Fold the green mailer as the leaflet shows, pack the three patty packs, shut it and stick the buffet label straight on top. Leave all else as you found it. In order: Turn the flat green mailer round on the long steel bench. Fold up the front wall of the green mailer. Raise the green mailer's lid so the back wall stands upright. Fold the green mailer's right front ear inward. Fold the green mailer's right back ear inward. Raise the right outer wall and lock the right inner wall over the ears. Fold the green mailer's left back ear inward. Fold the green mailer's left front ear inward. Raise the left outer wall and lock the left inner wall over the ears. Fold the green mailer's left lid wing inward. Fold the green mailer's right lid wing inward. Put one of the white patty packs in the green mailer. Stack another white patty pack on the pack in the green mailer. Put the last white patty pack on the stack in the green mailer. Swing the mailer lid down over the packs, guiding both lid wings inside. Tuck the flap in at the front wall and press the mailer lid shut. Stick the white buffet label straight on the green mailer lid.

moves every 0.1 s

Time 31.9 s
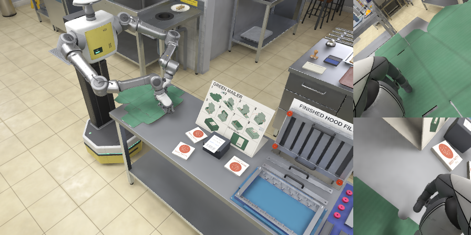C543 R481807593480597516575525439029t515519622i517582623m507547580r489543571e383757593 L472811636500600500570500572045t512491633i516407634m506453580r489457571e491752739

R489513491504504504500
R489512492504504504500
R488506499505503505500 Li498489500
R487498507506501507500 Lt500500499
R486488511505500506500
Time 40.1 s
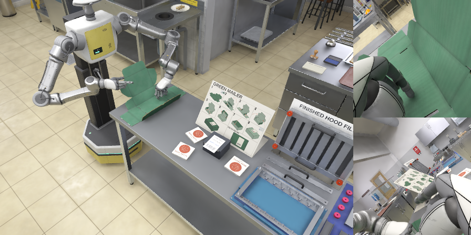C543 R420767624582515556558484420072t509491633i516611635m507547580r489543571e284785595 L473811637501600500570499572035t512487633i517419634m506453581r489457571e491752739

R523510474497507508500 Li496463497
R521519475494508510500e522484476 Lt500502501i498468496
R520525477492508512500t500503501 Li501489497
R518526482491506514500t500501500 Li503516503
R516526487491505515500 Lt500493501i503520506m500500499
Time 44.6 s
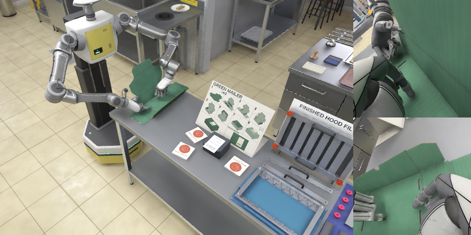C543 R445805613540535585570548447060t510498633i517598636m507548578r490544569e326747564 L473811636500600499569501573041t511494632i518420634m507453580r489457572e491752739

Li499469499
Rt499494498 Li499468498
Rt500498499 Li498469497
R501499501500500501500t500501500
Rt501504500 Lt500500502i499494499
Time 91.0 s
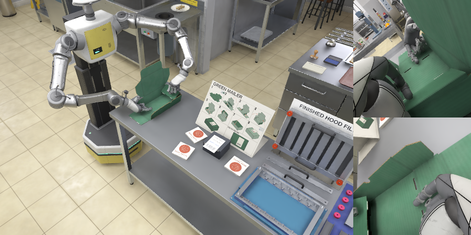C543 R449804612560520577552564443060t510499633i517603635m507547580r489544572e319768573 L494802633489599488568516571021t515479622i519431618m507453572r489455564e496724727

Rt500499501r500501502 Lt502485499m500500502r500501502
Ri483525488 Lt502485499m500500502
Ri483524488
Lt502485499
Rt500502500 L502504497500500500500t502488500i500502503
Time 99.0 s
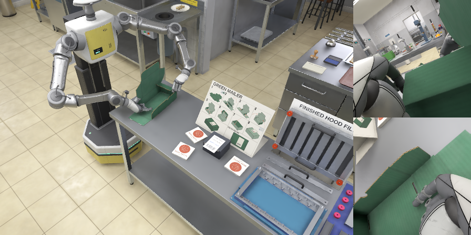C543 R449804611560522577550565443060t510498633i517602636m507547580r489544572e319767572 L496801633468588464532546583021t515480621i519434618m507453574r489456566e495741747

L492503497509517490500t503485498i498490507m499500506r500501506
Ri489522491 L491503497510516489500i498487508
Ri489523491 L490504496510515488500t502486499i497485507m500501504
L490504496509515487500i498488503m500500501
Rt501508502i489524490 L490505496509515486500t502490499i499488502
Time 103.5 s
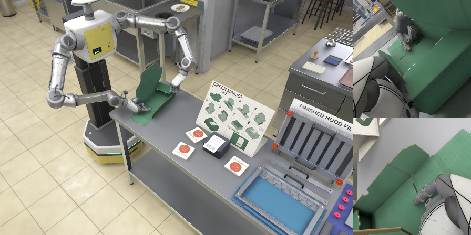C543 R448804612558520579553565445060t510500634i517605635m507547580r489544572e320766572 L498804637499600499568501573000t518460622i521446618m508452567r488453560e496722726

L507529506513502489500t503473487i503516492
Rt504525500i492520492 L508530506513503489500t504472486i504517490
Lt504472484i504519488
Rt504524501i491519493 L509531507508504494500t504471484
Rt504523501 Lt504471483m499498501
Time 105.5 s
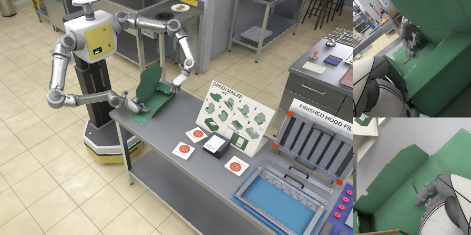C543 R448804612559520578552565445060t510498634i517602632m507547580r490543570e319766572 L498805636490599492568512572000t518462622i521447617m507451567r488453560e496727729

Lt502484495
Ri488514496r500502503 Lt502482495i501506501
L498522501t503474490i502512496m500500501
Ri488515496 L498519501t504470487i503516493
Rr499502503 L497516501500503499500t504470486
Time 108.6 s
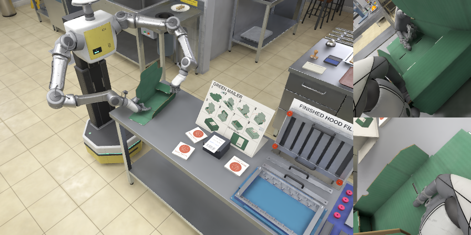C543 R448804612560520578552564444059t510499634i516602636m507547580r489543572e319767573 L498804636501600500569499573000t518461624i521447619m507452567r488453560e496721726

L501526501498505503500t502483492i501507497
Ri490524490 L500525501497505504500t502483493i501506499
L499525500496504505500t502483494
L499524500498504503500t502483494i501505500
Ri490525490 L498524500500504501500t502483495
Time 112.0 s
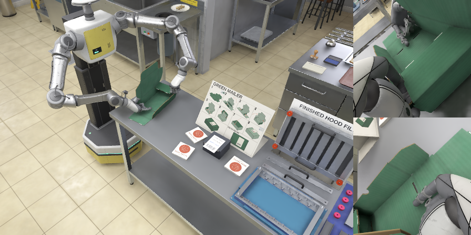C543 R448804612560520578552564444059t510501634i517604636m507547580r489544572e319767573 L499804636508599506568490573000t518460624i520446621m508452567r488453560e495718722

Rt502512501 L506530505506503497500t503474485i503515489
Ri489527487 L506529505503503500500t503477488i503513492
Rt502512501r501500501 L505529504501504502500t502479489i502511493
Rt502512501 L504528503500504503500t502481490i502509495
Rt502512501i488527488 L502527503499503503500t502482491i501508496
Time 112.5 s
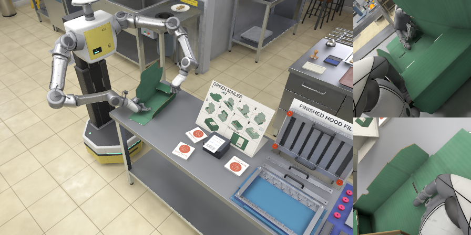C543 R448804612559520578552565444060t510499634i517603635m507547580r490543571e320767573 L499804636501600500569499572000t518461624i520447620m507451567r488453560e495722725

Rt502512501r500501501 L501526502499502504500t502483492i501507497
Rt502512501 L500526501498502505500t502483493i501506498
L499526501497502506500t502483494i501506499
Rt502512501i488528487 L499526501498502505500t502484494
Lt502484495i501505500
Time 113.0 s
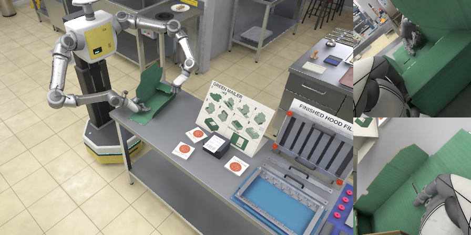C543 R448804612560520578552565444060t510499634i517602635m507547580r489543571e319767573 L499805636491599491569513571000t518462622i521447618m507451568r488453560e495729728

Lt502484495
Lt502484495
Ri487528488 Lt502484495
Ri487527489r500502502 Lt502484495
Rt502512502i487526489 Lt502484495
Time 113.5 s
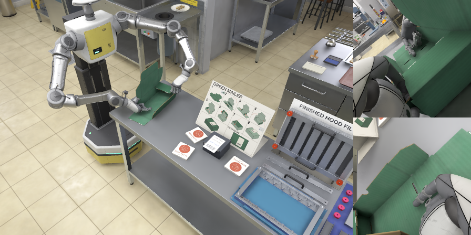C543 R448804612560520578552565444060t510499634i516602636m507547580r489543571e319767573 L499805636490599491569513571000t518462622i521447618m507451568r488453560e495729728

L502507499501501500500t503477492i502510497m500501500
Rr500501503 L499514500t504470487i503516492
L498518500501502499500t504470486i504517490
Ri487528488 L497515500t504470486
L497514500t504470486
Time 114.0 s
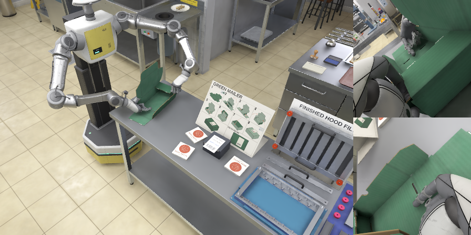C543 R449804611560520577551565444060t510498634i516602636m507547580r490543571e319768573 L499805636491599493569511571000t518461622i521447618m507452568r488453560e495728728

Rr499502503 Lt504470486
Rt502513501i487528487 L498514500500502500500t504470486
Rr499503503 Lt504470486
Ri487529486r500503503 Lt504470486
L498515500501501499500t504470486
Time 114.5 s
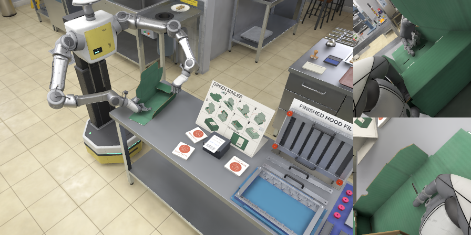C543 R449804611560520577551565444060t510498634i517602635m507547580r489543571e319768573 L499805636491599493569511571000t518461622i521447618m507452568r488453560e495728728

L499518501504501496500t504470486
Ri487528488 L499521501506501494500t504470486
L500524502507502494500t504470486
Ri487527489 L501525502507502494500t504471486
Ri487526488 L502527503508502493500t504471485
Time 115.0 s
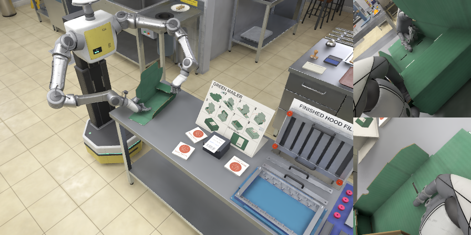C543 R448804612560520578552564444059t510500634i516603635m507547580r489544572e319767573 L499804636499600499569502572000t518460623i520447620m508452567r488453560e495724726

L503528503509502492500t504471485
L504528503510502491500t504471485i504518488
Rt502510502i487525489 L505529504511502491500t504471485
L506529504512502491500t504471484
Ri487524489r501501502 L506530505511503491500t504471484
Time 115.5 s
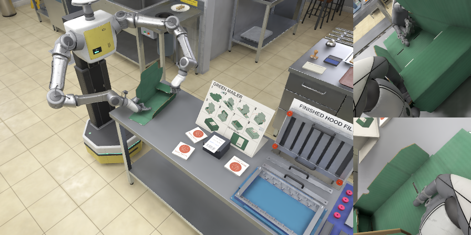C543 R448804612560519578552564444059t510500634i516604636m507547580r489544572e319767573 L499804636508599507568490573000t518460624i520446621m508453566r488453560e495719722

Rt501509501 L506530505509503493500t504471483
L507531505t504471483
Rt501508501 Lt504471483
Lt504471483
Rr500501501 L506530505507503497500t503474485i503515489
L505529504504503500500t503477487i503513491
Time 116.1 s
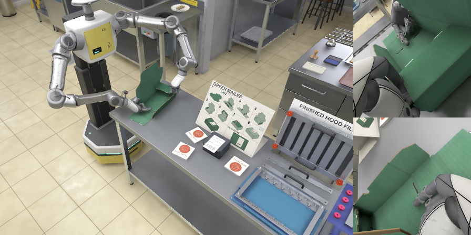C543 R448804612560520578552564444060t510499634i516603635m507547580r489544572e320767573 L499804636508599507568490573000t518460624i520446621m508453566r488453560e495718722

Rt501507501 L504528504501503502500t502479489i502511493
L503527503500503503500t502481490i502509494
Ri487526489r501501501 L501526503499503504500t502482491i502508496
Rt501508500 L500526502499503505500t502483492
L498525502498503505500t502484493i501507498
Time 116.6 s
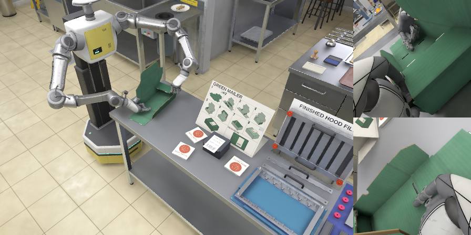C543 R449804611560520578552564444061t510498634i516602636m507547580r490543571e319768573 L499804636498600498568503573000t518460623i522446619m507452567r488453560e496725726

L496525502496505504500t502484494i500507499m500499500
Ri488528487 L495525502496506502500t502484494i499506499
Ri488529487r500502503 L495524502t502484495
Lt502484495
Rt501510502i488529488r499502503 Lt502484495
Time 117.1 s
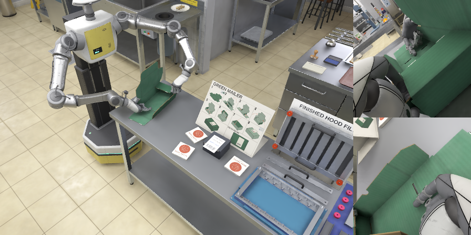C543 R449804611560520577552564443061t510498633i516602635m507547580r490543571e319768573 L499805635490599492568513572000t518462622i521447618m508451567r488453560e495729728

Lt502484495i501505500
Ri489528488 Lt502484495
Ri488529487r500502503 Lt502484495
Lt502484496
L501505498501501500500t501491498i500503500
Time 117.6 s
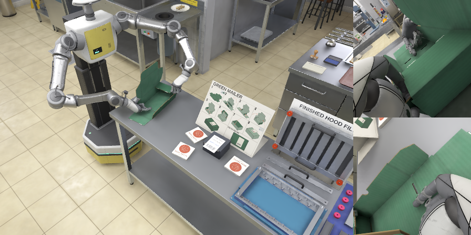C543 R449804611560520577551564443060t510498634i516602636m507547580r489543571e319768573 L499805635490599492568513572000t518462622i521447618m508451567r488453560e495729728

L499508499501503499500t500499500i500501500
Rt501510501i488530486 L497509499t500501499i500500499
Rr500503503 L497503500t500501500i500499500m501500500
L498493499501501500500
Ri489531486 L500480498t500501500i500498500
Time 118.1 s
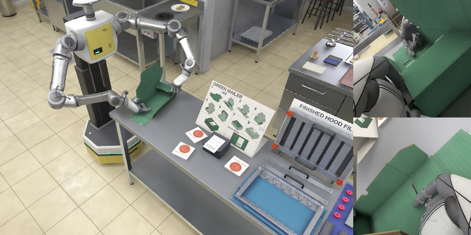C543 R449804611560520577551565443061t510497633i516601636m507547580r489543571e319768573 L499803635490599494569512571000t517465623i521446619m508451567r488453560e496728728

Rt502512502i489532486 L501473497500498500500t500502499i500496500
Ri488532486 L502476498501494501500t499506499i499487502m499501504r500501503
L503485499502490503500t498510500i497479504m499502507r501503506
L505494500503486505500t498511501i497480504m499501509r501503507
L505499501503484506500t498511501i497485503m500501507r500502507
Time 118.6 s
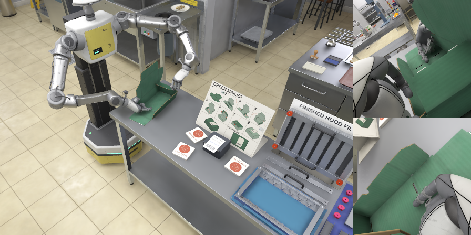C543 R449804611560520578552564444060t510499634i516602636m507547580r489544571e319768573 L499793635486599495556512582021t515476622i518424622m507453576r489456567e496721731

L505500502503483505500i498492501m500500505
L505500503503482505500m500500503r500500503
Ri489530486 L505499502503482505500t500501499
L505500503503483506500m500500501
L505500503503483506500
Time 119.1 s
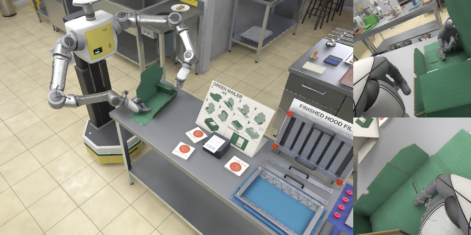C543 R449804611560520578552564444060t510498634i516602635m507547580r489544571e319768573 L501793637478597495526511596029t515481622i516418623m507453580r489457571e497718738

Rt502510501 L506501504503483506500
L506502505502483506500
Rr500502504 L505504506501483506500
Ri489531486 L506505507500483507500
L507507508499483508500
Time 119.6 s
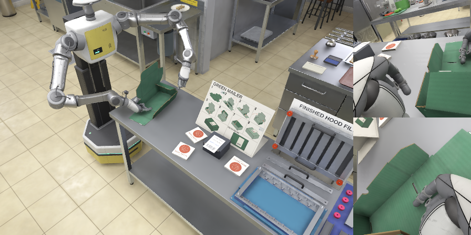C543 R449804611560520578552564444060t510499634i516602636m507547580r489543572e319768573 L503793640469594489495510599029t515481622i516418623m507453580r489457571e497716745

L508508509498484509500
Rr500502503 L507508509498484508500
Ri488531486 L507508509498484508500
L506509510498483508500
L507509510498483509500
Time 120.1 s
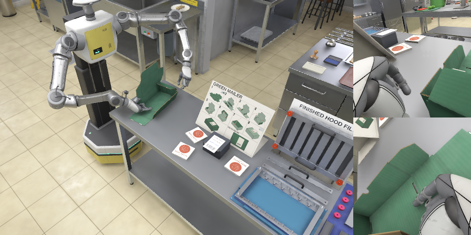C543 R449804611560520577552564443059t510499634i517603636m507547580r489543572e319768573 L506797645461589475464511593029t515481622i516418623m507453580r489457571e496720755

Ri488530485 L507509511498484509500
Rt501508501 L506509511498484508500
Ri487528486r500502502 L505507508499487507500
Ri487527486 L503504504500493504500
Ri487525487
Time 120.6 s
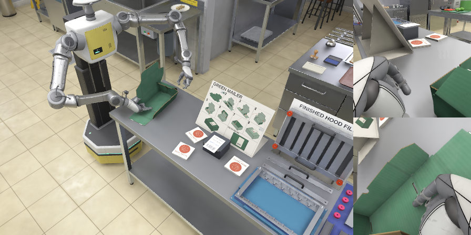C543 R449804611560520577552564443059t510499634i517602637m507547580r489543572e319768573 L508799649458583464445507583029t515481622i516418623m507453580r489457571e495723762

Ri487524488
Ri488522488
Rt501508501i488520489 L500501499500500500500
Rt501507501i488518489 L500502498
Ri488516490 L497505490504499501500
Ri488514490 L493507481509499502500
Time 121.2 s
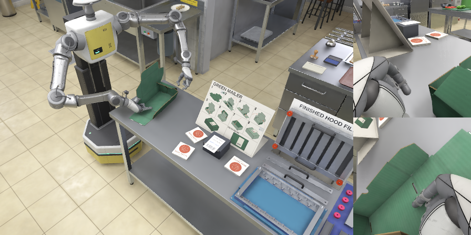C543 R450804611560520577551564443059t510498634i517600638m507547580r489543571e319768573 L507800646457584467444504583029t515481622i516418623m507453580r489457571e496722761

Ri488515490 L491507476511499503500
Ri488515489 L491506477510499502500
L491505481507499501500
Rr500503503 L491503486504499500500
Rt501510501 L488501495501498501500
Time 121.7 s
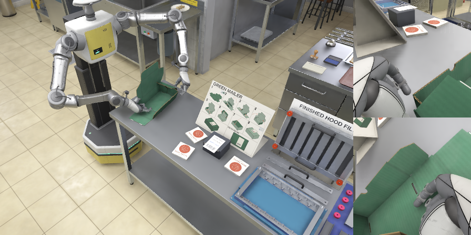C543 R450804611560521577551565443060t510497633i516600632m507547580r489543570e320768573 L502803638455586477443492582029t515481622i516418623m507453580r489457571e497712742

Ri488516495r501504504 L486500503498496503500
Ri488517496 L484501507497495505500t500499501
Rt501511501i488518496 L485501506496495505500
Rt502511502i489518496r500503505 L488501500497496504500
Ri490519495 L491501494
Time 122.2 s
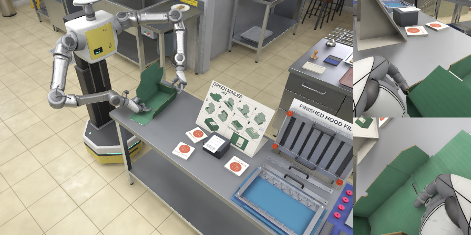C543 R450804611560521577551564443060t510498634i515600635m507547580r490543571e319768573 L496802640452582469437492577029t515481622i516418623m507453580r489457571e497715749

L493501492500500501500i500500501
Ri491520494
Ri491521493r499504505
Ri491522492 Li500501500
Ri492523492
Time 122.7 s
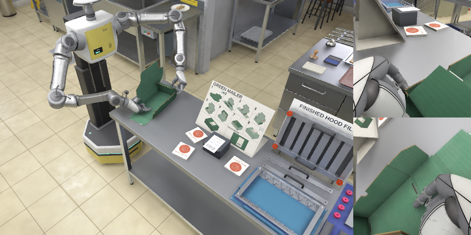C543 R449804611560521577551565443059t510498634i515600636m507547580r489543571e319767573 L496802639451582469438492578030t514481622i516417624m507453580r489457571e497715748

Ri491524491 Lt500498501
Ri491524491 L495501497
Ri491525491 L497501500
L498501503
Ri492526490r501503504 L495501504
